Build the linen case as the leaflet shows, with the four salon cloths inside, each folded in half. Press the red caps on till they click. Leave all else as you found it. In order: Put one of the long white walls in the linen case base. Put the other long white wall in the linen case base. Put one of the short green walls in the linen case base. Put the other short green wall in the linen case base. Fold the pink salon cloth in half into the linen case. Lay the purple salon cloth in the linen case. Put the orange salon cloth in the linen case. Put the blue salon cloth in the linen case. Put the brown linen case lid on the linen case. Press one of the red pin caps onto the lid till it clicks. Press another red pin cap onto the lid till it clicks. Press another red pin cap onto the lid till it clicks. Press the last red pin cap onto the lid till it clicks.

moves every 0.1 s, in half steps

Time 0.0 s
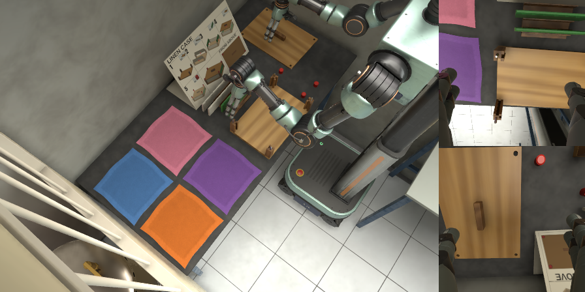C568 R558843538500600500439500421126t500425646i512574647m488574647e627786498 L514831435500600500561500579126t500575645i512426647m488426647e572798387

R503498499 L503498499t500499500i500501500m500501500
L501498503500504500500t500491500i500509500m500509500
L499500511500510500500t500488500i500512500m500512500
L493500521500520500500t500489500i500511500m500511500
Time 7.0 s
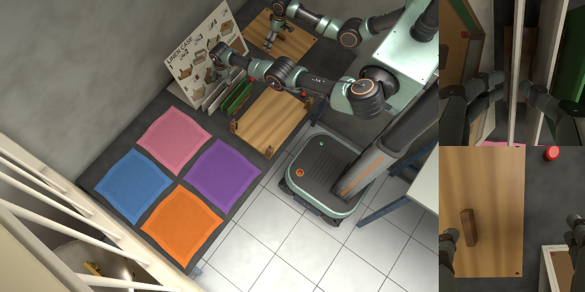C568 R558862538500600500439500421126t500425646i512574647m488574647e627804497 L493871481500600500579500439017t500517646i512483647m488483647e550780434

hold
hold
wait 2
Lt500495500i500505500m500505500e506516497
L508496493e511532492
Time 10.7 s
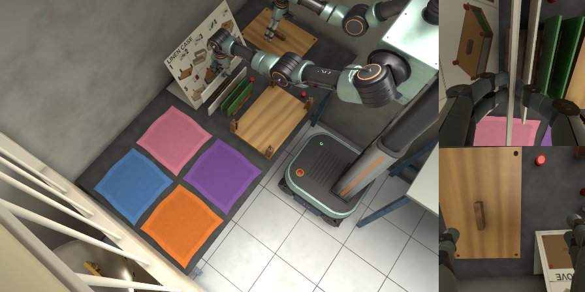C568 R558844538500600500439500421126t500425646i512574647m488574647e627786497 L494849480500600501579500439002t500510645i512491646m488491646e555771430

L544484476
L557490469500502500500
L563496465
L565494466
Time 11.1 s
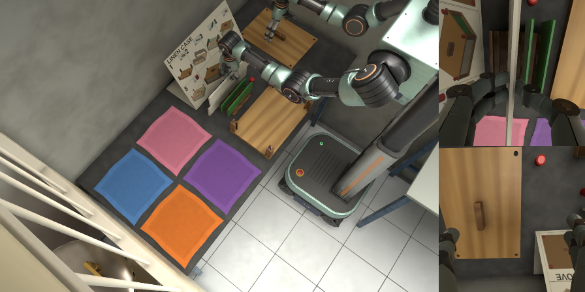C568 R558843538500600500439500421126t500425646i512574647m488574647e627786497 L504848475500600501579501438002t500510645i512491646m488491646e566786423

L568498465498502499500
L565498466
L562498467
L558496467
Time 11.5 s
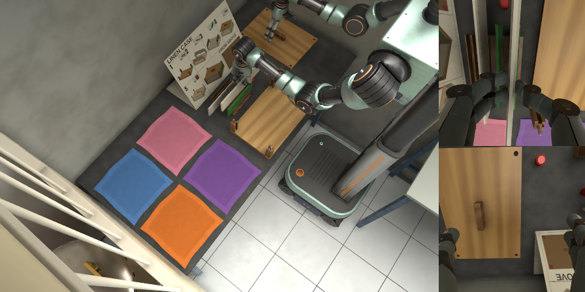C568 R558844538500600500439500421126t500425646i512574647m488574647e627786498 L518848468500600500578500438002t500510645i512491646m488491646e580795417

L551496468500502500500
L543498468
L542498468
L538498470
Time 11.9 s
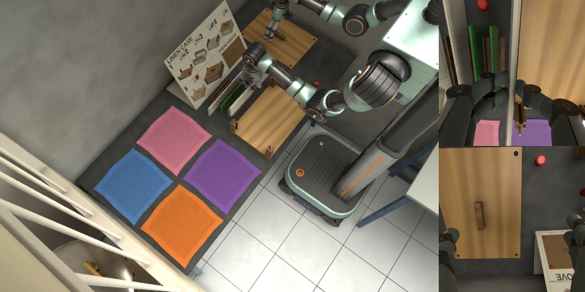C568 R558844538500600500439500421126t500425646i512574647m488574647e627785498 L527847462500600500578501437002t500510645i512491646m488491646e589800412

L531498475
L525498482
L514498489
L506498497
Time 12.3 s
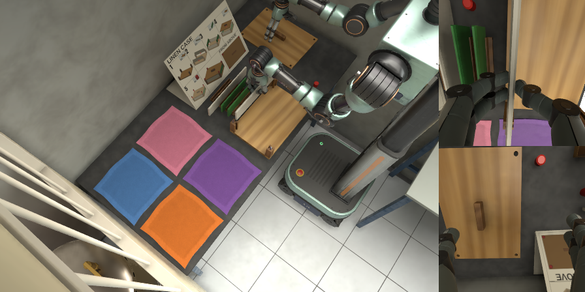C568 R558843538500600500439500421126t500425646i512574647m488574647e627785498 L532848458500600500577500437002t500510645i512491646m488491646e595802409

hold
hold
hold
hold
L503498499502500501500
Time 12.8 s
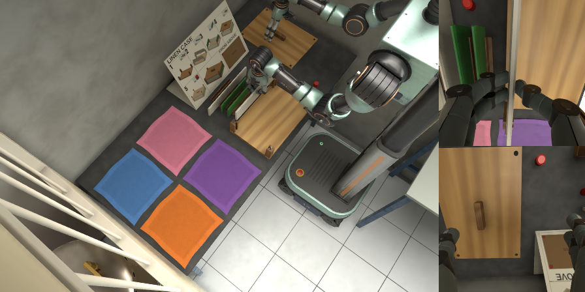C568 R558843538500600500439500421126t500425646i512574647m488574647e627785498 L532848458500600500578500437002t500510645i512491646m488491646e594802409

L503498499503500504500
L501500498504500505500
L503500499504500505500
L502500496504500505500
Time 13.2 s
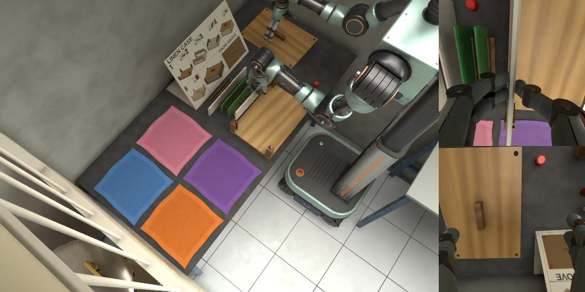C568 R558844538500600500439500421126t500425646i512574647m488574647e627785498 L532848458497600503577504437002t500510645i512491646m488491646e596802408

L503500499
L501502498501500503500
L503504499
L503504499
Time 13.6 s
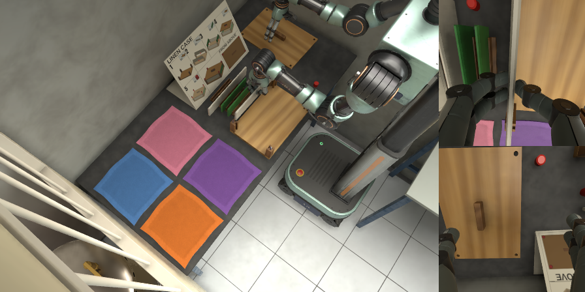C568 R558844538500600500439500421126t500425646i512574647m488574647e627785498 L532849458496600504577506437002t500510645i512491646m488491646e597802408

L503502499
L503500499
hold
hold
L501500498
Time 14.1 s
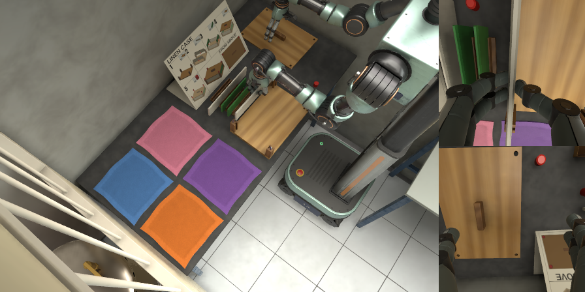C568 R558843538500600500439500421126t500425646i512574647m488574647e627785498 L532849458496600504577506437002t500510645i512491646m488491646e597802407

hold
L500500500502498501500
L500500500
L501504498t500476487
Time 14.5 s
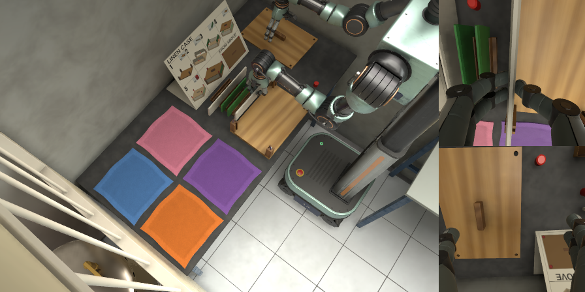C568 R558843538500600500439500421126t500425646i512574647m488574647e627785498 L532850458495600504578506438002t500510645i512491646m488491646e597803407

L501508498
L501508498
L502508501
L503510499
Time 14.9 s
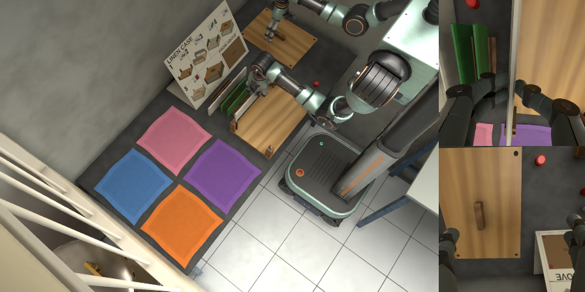C568 R558843538500600500439500421126t500425646i512574647m488574647e627785498 L531852458495600505578506438002t500510645i512491646m488491646e597803407

L503510499
L503506499
L502504501
hold
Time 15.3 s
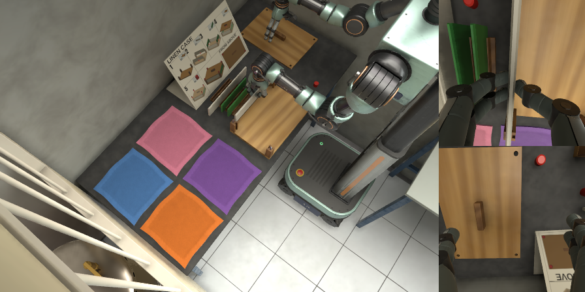C568 R558843538500600500439500421126t500425646i512574647m488574647e627785498 L531854458495600504578506438002t500510645i512491646m488491646e597803406

hold
hold
L501500498
L501506498
L503512499
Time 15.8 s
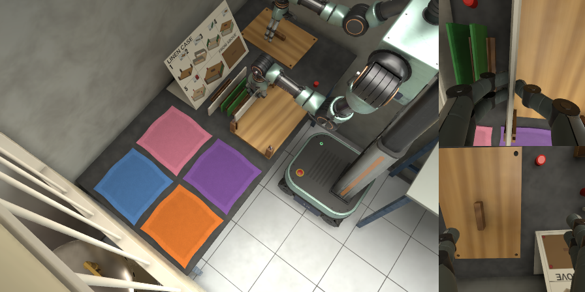C568 R558843538500600500439500421126t500425646i512574647m488574647e627785498 L531856458495600505578506438002t500510645i512491646m488491646e597803406

L503516499
L503518499
L503518499
L503516499
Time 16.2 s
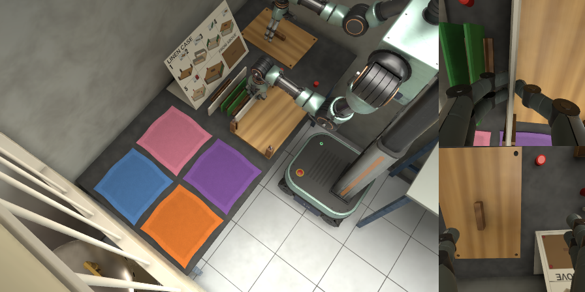C568 R558843538500600500439500421126t500425646i512574647m488574647e627785498 L532860458495600505578506438002t500510645i512491646m488491646e597803406

L501516498
L501518498
L501518498
L501516498
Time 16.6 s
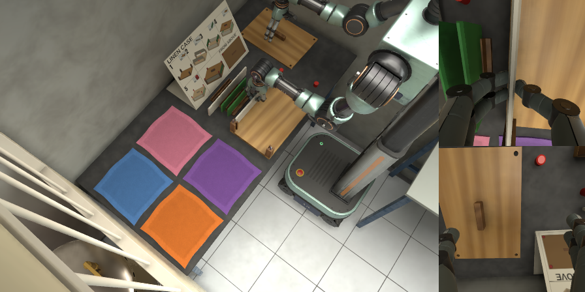C568 R558843538500600500439500421126t500425646i512574647m488574647e627785498 L531864458495600504578506438002t500510645i512491646m488491646e597803406

L503516499
L503516499
L503514499
L501510498
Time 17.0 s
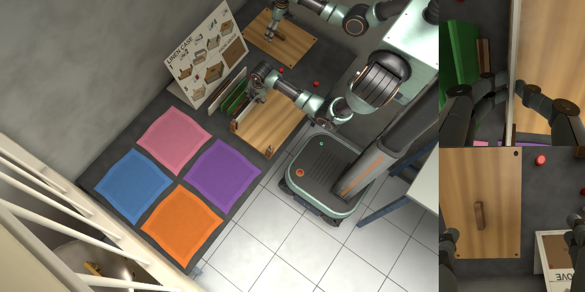C568 R558843538500600500439500421126t500425646i512574647m488574647e627785498 L531867458495600505578506438002t500510645i512491646m488491646e596803405

L501508498
L503508499
L503506499
L502504501
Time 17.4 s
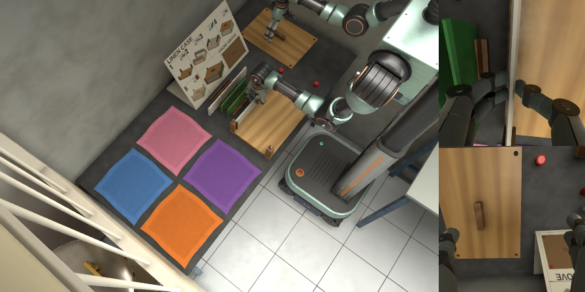C568 R558843538500600500439500421126t500425646i512574647m488574647e627785498 L531869458495600505578506438002t500510645i512491646m488491646e596803405

L501502498
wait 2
L503502499
hold
Lt500482491i500516492m500516492
Lt500494498i500506498m500506498
L503500499t500501500i500499500m500499500
Lt500502500i500498500m500498500
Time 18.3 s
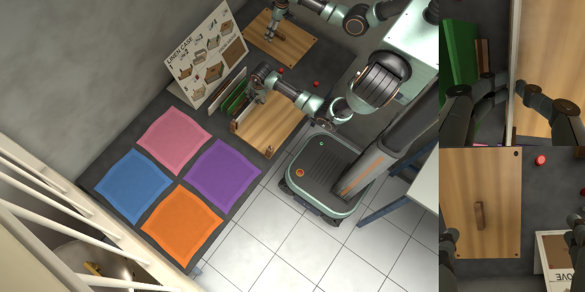C568 R558843538500600500439500421126t500425646i512574647m488574647e627785498 L531869458495600505578507438004t500511645i512490647m488490647e596803405

Lt500503500i500497500m500497500
Lt500504500i500496500m500496500
Lt500505500i500495500m500495500
hold
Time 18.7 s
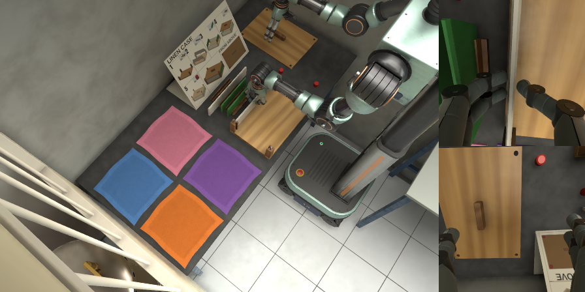C568 R558844538500600500439500421126t500425646i512574647m488574647e627785498 L531870458495600505578506438011t500515645i512487647m488487647e596803405

L501496498
L501496498
L501490498
L503484499
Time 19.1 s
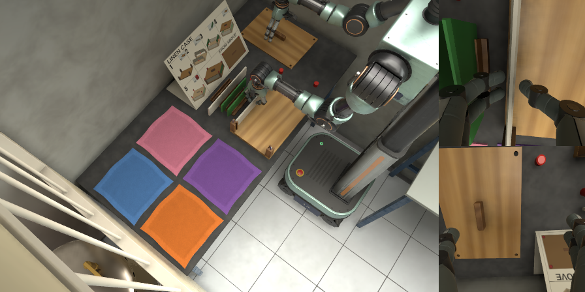C568 R558843538500600500439500421126t500425646i512574647m488574647e627785498 L531869458495600505578506438017t500518645i512484647m488484647e596803405

L503476499
L503468499
L501464498
L497466501
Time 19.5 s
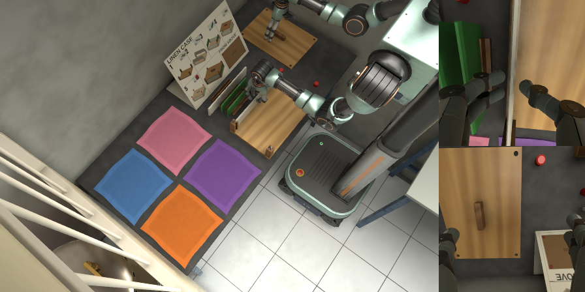C568 R558843538500600500439500421126t500425646i512574647m488574647e627785498 L532863458495600505578507438017t500518645i512484647m488484647e597803405

L485468508
L469468516500498500500
L455470522
L446474526498496499500
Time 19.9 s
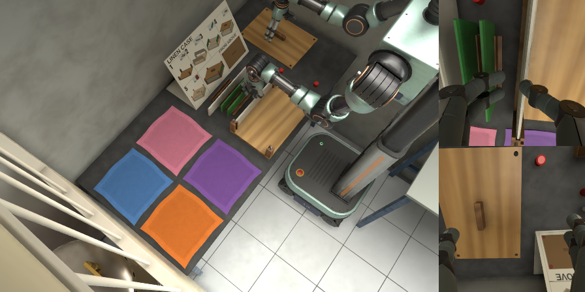C568 R558843538500600500439500421126t500425646i512574647m488574647e627785498 L527858460495600505578507438017t500518645i512484647m488484647e591801408

L444484530
L445492532
L447500533
L447500533
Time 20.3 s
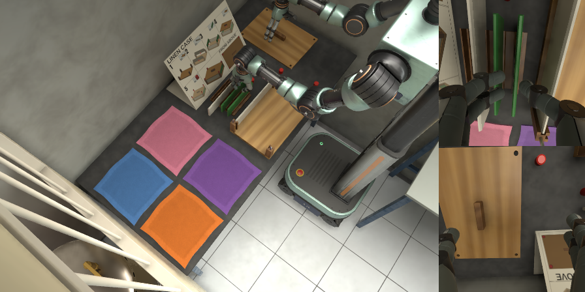C568 R558843538500600500439500421126t500425646i512574647m488574647e627786498 L514856467496600503579505439017t500518645i512484647m488484647e579796415

L447500533
L447500533
L457500527
L468500519
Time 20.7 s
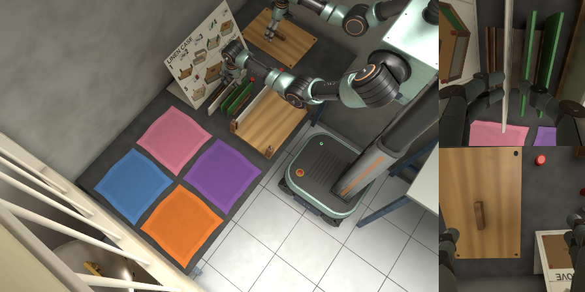C568 R558844538500600500439500421126t500425646i512574647m488574647e627786498 L503856474496600504579505439017t500518645i512484647m488484647e567787422

L485498508
L497496501
hold
hold
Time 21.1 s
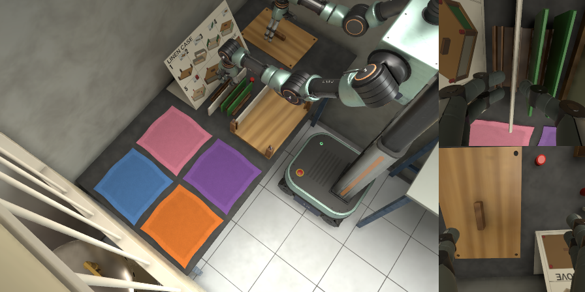C568 R558843538500600500439500421126t500425646i512574647m488574647e627786497 L501856475496600504579506439017t500518645i512484647m488484647e565785423

L503500499
R501508498e498506504 L503508499e496506503
R503522499e498522504 L503520499e496520503
R503532499e498532504 L503532499e496532503
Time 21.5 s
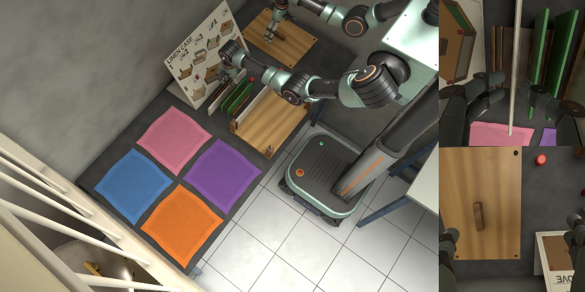C568 R558846538500600500439500421126t500425646i512574647m488574647e627788497 L501859475496600504579506439017t500518645i512484647m488484647e565787423

R502526501e497528505 L503528499e496528503
R503514499 L503514499e496514503
R503502499
hold
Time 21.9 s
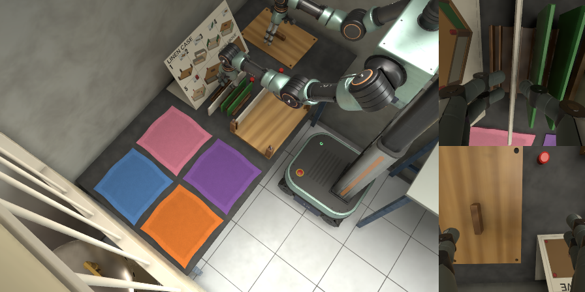C568 R558850538500600500439500421126t500425646i512574647m488574647e627792497 L501863475496600504579506439017t500518645i512484647m488484647e565791423

hold
hold
L501502498
L501506498
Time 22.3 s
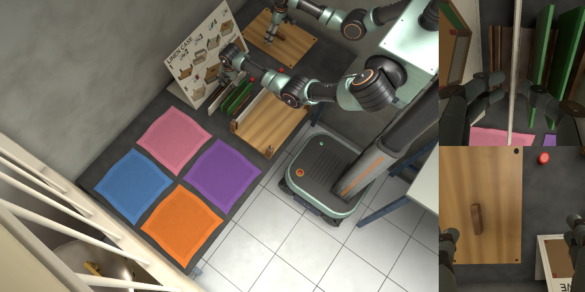C568 R558850538500600500439500421126t500425646i512574647m488574647e627792497 L501863475496600504579506439017t500518645i512484647m488484647e565791423

L503512499
L503514499
L503516499
L503516499
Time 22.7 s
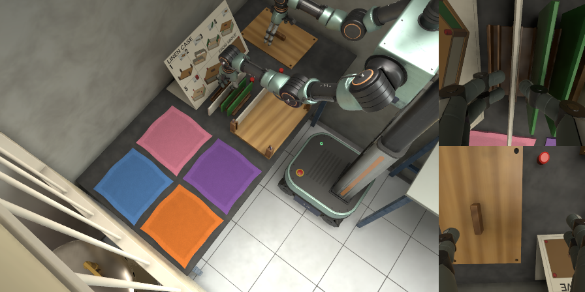C568 R558850538500600500439500421126t500425646i512574647m488574647e627792498 L501866475496600504579506439017t500518645i512484647m488484647e564790423

L503516499
L501516498
L501514498
L504508497
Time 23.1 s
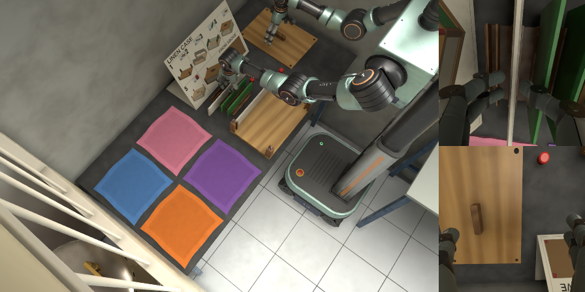C568 R558850538500600500439500421126t500425646i512574647m488574647e627792498 L500870475496600504579506439017t500518645i512484647m488484647e563789424

L504502497
hold
L503498499
hold
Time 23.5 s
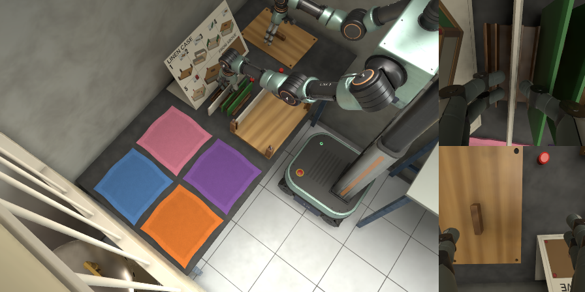C568 R558850538500600500439500421126t500425646i512574647m488574647e627792498 L501871475496600504579506439017t500518645i512484647m488484647e562789424

hold
Lt500496500i500504500m500504500
Lt500495500i500505500m500505500
Lt500495500i500505500m500505500
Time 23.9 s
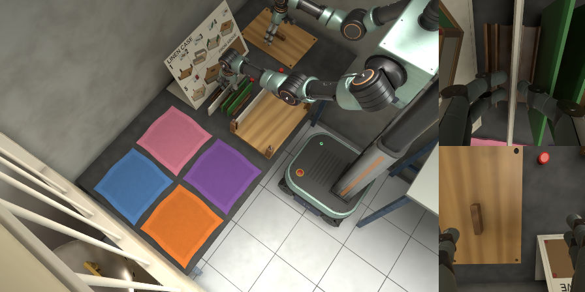C568 R558850538500600500439500421126t500425646i512574647m488574647e627792497 L500871475496600504579506439010t500514645i512487647m488487647e562789424

Lt500495500i500505500m500505500
Lt500495500i500505500m500505500
Lt500499500i500505500m500505500
Lt500495498i500504498m500504498
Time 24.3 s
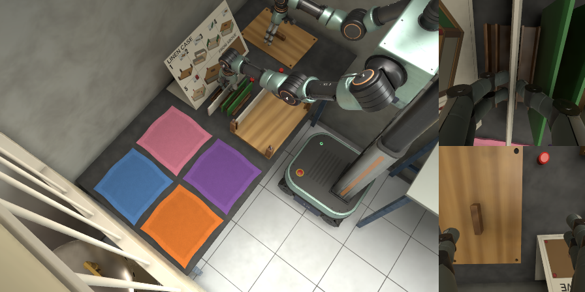C568 R558850538500600500439500421126t500425646i512574647m488574647e627792497 L500871475496600504579506439005t500512646i512490647m488490647e562789424

Lt500485492i500511494m500511494
Lt500475486i500517491m500517491
Lt500474485i500518491m500518491
Li500518491m500518491
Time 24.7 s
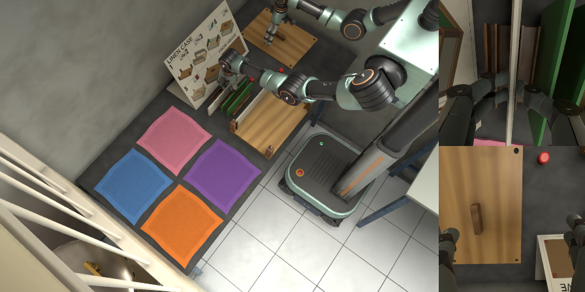C568 R558850538500600500439500421126t500425646i512574647m488574647e627792498 L500871475496600504579506439002t500510645i512491646m488491646e562789424

Lt500476486
Lm500519491
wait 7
L504494497
hold
hold
hold
Lt500487494i500510496m500510496
Lt500499500i500501500m500501500
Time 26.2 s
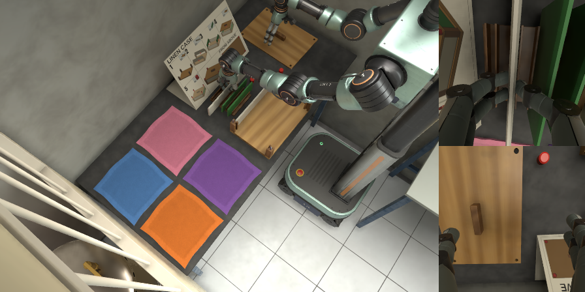C568 R558850538500600500439500421126t500425646i512574647m488574647e627792497 L501871475496600504579506439002t500510645i512491646m488491646e563789424

L503496499t500502500i500499500m500499500
Lt500502500i500497500m500497500
Lt500503499i500497499m500497499
hold
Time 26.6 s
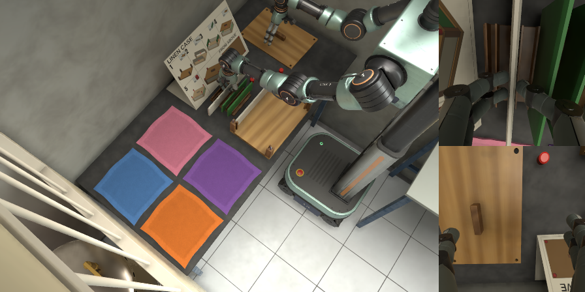C568 R558850538500600500439500421126t500425646i512574647m488574647e627792497 L501871475496600504579506439008t500513645i512488646m488488646e563789424

Lt500501500i500498500m500498500
Lt500501500i500498500m500498500
Li500498501m500498501
hold
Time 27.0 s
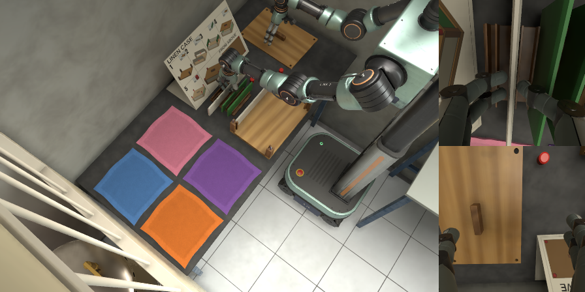C568 R558850538500600500439500421126t500425646i512574647m488574647e627792497 L501871475496600504579506439012t500515645i512486646m488486646e563789424

hold
L500498496t500501501
L497498492
L492496485
